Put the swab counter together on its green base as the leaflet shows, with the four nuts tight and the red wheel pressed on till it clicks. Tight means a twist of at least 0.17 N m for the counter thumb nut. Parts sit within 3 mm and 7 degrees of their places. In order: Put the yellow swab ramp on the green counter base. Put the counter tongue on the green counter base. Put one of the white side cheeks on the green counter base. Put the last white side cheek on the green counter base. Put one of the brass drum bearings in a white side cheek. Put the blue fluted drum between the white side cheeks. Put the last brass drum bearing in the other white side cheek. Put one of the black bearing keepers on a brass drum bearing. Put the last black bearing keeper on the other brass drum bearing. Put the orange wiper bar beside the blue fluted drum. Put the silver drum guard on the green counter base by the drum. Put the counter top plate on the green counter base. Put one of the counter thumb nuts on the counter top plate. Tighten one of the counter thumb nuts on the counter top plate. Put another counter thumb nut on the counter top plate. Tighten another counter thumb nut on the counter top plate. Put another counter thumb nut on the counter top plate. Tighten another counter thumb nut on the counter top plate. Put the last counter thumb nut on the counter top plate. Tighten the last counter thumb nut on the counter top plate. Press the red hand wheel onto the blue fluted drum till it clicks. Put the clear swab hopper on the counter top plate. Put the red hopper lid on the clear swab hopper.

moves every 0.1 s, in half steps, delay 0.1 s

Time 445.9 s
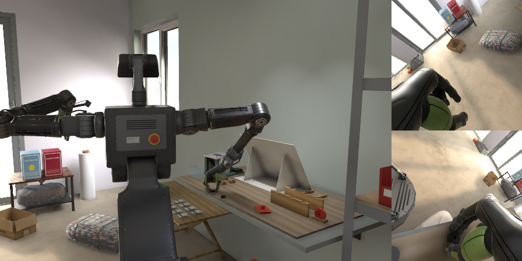C508 R524638666500600501403500523020t515529625i524562626m506565626r490540566l478539560e572536619 L342568651499600501557501418009t515471624i515436625m507456574r490460566l478461560e309542574

Rt501514496i499496498m500493497r500500497l501500497
Rt501513497m500494498
Rr500500497
Rm499494498r500500497l501500497
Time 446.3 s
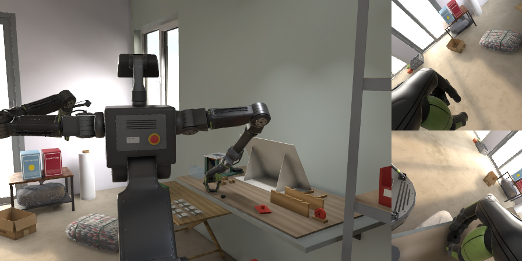C508 R524638666500600501403500523018t515531624i524563625m507564625r490540564l479539557e572536619 L342568651499600500557501418009t515471624i515436625m507456574r490460566l478461560e309542574

Ri499495499r500500497
Rm500493498r500500497
Rr500500497l500500498
hold
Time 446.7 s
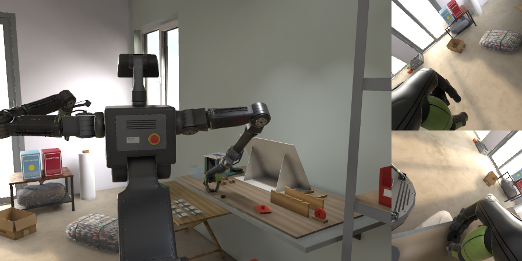C508 R524638666500600501403500523017t515531625i524563626m506564625r491540560l479539554e572536619 L342568651499600500557501418009t515471624i515436625m507456574r490460566l478461560e309542574

Rt501512497i499494498r500501497l500501498
hold
Rt501513496l500501499
R499496502r499501499l500501499
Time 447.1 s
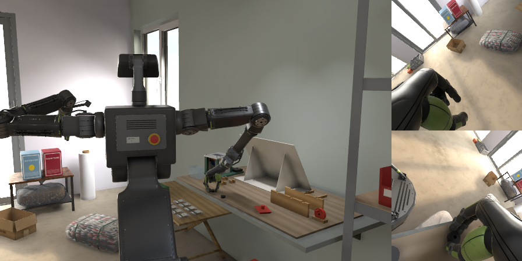C508 R524638666500600501403500523017t515531625i523562625m506564626r491541557l479540552e572536619 L342568651499600500557501418009t515471624i515436625m507456574r490460566l478461560e309542574

R499482502
R500462506
R502444529500504500500r500501499l500501499
R506434553497506501500
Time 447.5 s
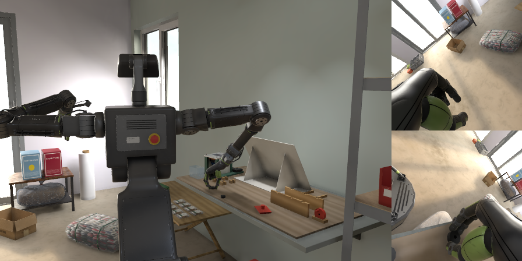C508 R524633667500600501403500524017t515531624i523562625m507564626r490542557l479541551e572534617 L342568651499600500557501418009t515471624i515436625m507456574r490460566l478461560e309542574

R510426578497508501500
R508420594500510500500
R507424605500520500500
R508430609500530500500i499494498m499492497r500501500
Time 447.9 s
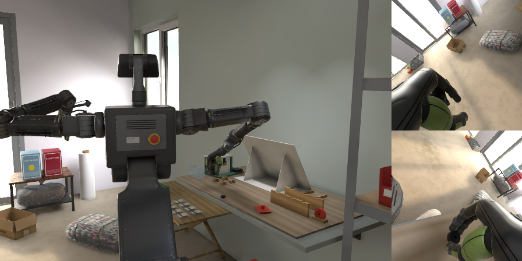C508 R526617684500600500405500530017t515531624i523562625m507564626r490542556l478542551e572534618 L342568651499600501557501418009t515471624i515436625m507456574r490460566l478461560e309542574

R504436612499534502500
R504440614500536500500t502514496i499493498
R507446615500538500500t502515496
R511454617500540500500
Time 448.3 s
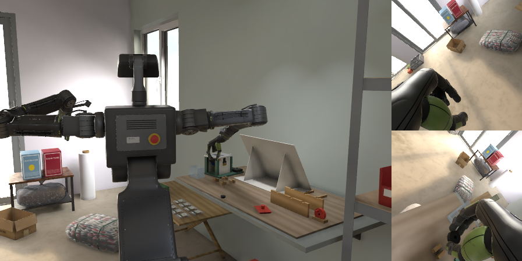C508 R528604708500600499416500554017t516531625i524562625m506564626r490543556l478542551e571538628 L342568651499600500557501418009t515471624i515436625m507456574r490460566l478461560e309542574

R515464618502548501500t501515496
R519474618502556501500
R524482617501560498500
R526490618501562498500
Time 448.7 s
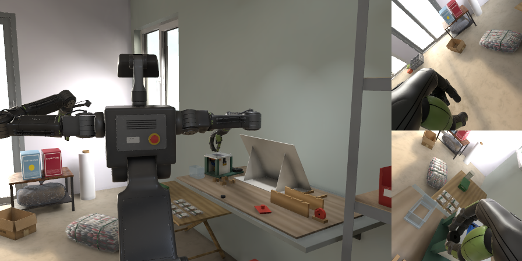C508 R532597734499600499441500581017t516531625i524563625m506564626r490543556l478542551e568545643 L342568651499600500557501418009t515471624i515436625m507456574r490460566l478461560e309542574

R527492620501564498500
R528492618501562498500
R526492611503558497500
R523494602503554497500
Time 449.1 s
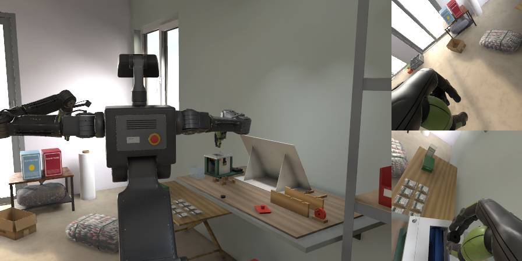C508 R539596759499600499483501598017t516531625i524563625m506564626r490543556l478542551e558552660 L342568651499600500557501418009t515471624i515436625m507456574r490460566l478461560e309542574

R518494574501542496500
R511494546501526496500
R507496522501512496500t500515496
hold
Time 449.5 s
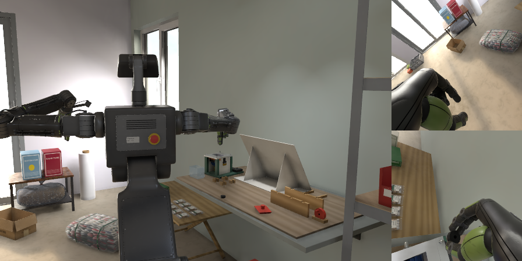C508 R542595774499600499509501600017t516531625i524563625m506564626r490543556l478542551e546553675 L342568651499600500557501418009t515471624i515436625m507456574r490460566l478461560e309542574

hold
R501498498
hold
R499512497503498499500
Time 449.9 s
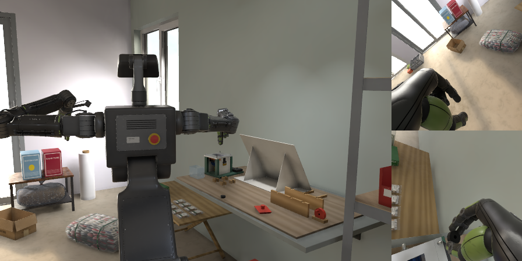C508 R542595774500600499510501600017t515531625i524562625m506564626r490543556l478542551e545553676 L342568651499600500557501418009t515471624i515436625m507456574r490460566l478461560e309542573

R497530497503496497500
R499536496502496494500
R498532495501496496500
R498518495
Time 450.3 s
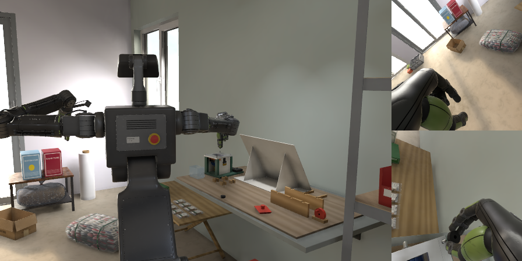C508 R542601774503600501507499600017t515531625i524562625m506564626r490543556l478542551e545556675 L342568651499600500557501418009t515471624i515436625m507456574r490460566l478461560e309542574

hold
R501498498
hold
R499498497
R499502497
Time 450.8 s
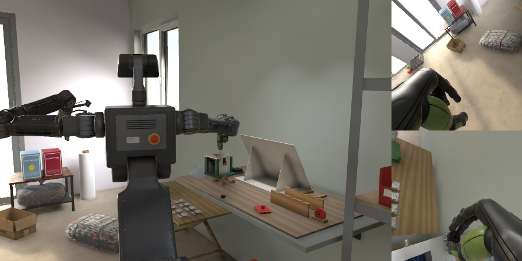C508 R542603774503600501507499600017t515531625i524562625m506564626r490543556l478542551e545557674 L342568651499600500557501418009t515471624i515436625m507456574r490460566l478461560e309542574

R499506496501500498500
R498508495t499515495
R499508496
R499508497
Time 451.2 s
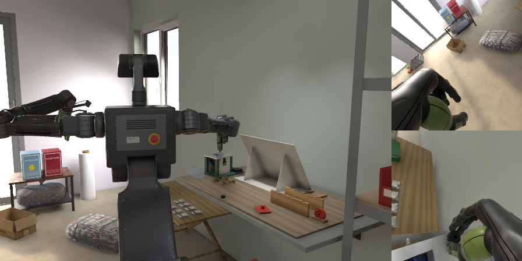C508 R542605774504600501507499600017t515531625i524562625m506564626r490543556l478542551e546557674 L342568651499600500557501418009t515471624i515436625m507456574r490460566l478461560e309542574

R499508497e500496506
R499510497498500499500
Rt502514496m500491496
hold
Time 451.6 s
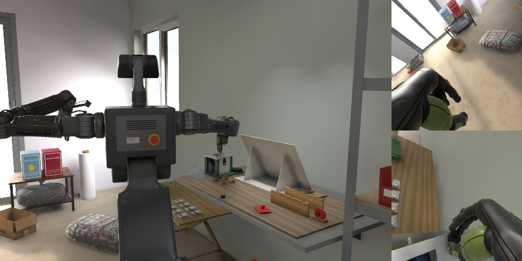C508 R542607774504600501507499600017t514532624i524562625m506564626r490543556l478542551e546557674 L342568651499600500557501418009t515471624i515436625m507456574r490460566l478461560e309542574

hold
Rt501508498i499495499m500494498
Rt500501500i500499500m500499500
Rt500498500i500502500m500502500
Rt500496500i500504500m500504500
Rt500492500i500507500m500507500r500499501l500499501
R501498498i500508500m500507500r500500503
Rt501495500i500504500m500502500r500499504l501498505
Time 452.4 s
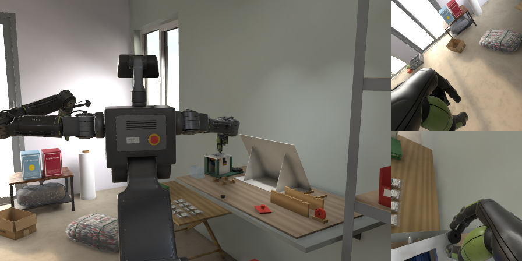C508 R542607774504600500507499600029t514526625i524568626m506570626r490542557l478541551e546557674 L342568651499600500557501418009t515471624i515436625m507456574r490460566l478461560e309542574

Rt501499500r500497504l500499504
R496496505501500503500i500499500r500498506l501498504
R493496521500500506500l500499505
R489498530500500506500r500500504
